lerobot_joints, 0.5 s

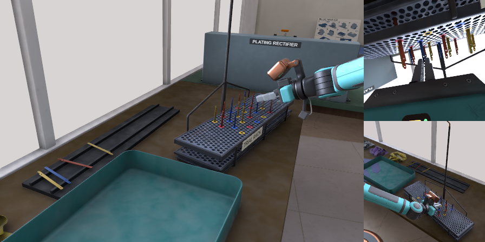R joints 36 -4 122 84 39 -104, 673 -266 123, 90 13 -42, -14 99 0, 5. Base. Camera 189 600 438, 65 -65 -39, -70 -72 2
{"j1.pos": 35.6, "j2.pos": -4.5, "j3.pos": 122.4, "j4.pos": 84.4, "j5.pos": 39.2, "j6.pos": -104.5, "grip.pos": 5, "forward.pos": 0.0, "left.pos": 0.0, "turn_left.pos": 0.0}

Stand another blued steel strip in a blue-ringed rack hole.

{"j1.pos": 35.6, "j2.pos": -4.4, "j3.pos": 122.6, "j4.pos": 84.4, "j5.pos": 39.2, "j6.pos": -104.6, "grip.pos": 12, "forward.pos": -0.1, "left.pos": 0.0, "turn_left.pos": 0.0}
